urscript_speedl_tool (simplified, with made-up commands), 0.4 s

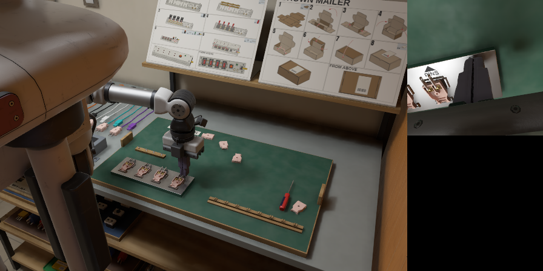R -60 653 832, 0 100 0, 90 0 -44, 0. Base. Camera 1505, 0 54 84, 100 0 0

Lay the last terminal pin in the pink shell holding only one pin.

speedl(in_tool([0.000, 0.000, 0.006, 0.00, 0.00, -0.02]), a=5)
rq_move(254)
set_base([0.000, 0.000, 0.000])
